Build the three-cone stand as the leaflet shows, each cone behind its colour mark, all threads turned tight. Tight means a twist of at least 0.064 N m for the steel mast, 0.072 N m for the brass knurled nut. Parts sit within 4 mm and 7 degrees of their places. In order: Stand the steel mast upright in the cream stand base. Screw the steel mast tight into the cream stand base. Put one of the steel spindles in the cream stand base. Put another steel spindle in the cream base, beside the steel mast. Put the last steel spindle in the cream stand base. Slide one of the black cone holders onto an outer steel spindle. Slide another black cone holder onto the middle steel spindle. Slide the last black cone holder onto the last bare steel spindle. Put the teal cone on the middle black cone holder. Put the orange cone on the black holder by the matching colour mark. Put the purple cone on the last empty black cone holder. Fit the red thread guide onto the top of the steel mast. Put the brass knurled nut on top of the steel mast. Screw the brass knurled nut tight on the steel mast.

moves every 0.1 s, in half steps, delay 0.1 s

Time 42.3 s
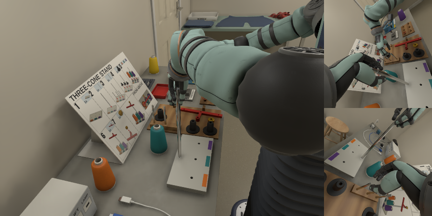C534 R508609425500600499449499414020t512523604i520555605m506556605e582578479 L508580383500600499543499410016t513475604i520446605m505447605e529524291

L501496504501398502500m500499500
L502496501501396502500
L502494501499396502500
L502496501498398501500
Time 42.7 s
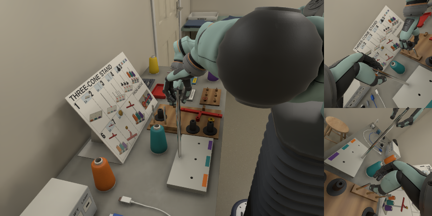C534 R508609425500600500449499414020t512523604i520555605m506556605e582578479 L508580384501600501594499466017t513475605i520446605m505446605e526517302

L501496502498398501500e503444612
L501496502496398501500
L502494501496428501500
L504496499498470501500
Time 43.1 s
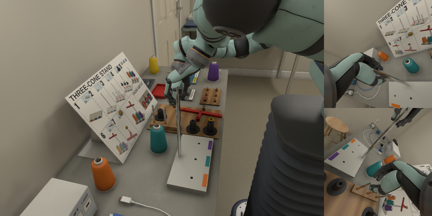C534 R508609426500600499449499414020t512523604i520555605m506556605e582578479 L508580384500600501591499541017t513475605i520446605m505446605e526506325

hold
hold
hold
hold
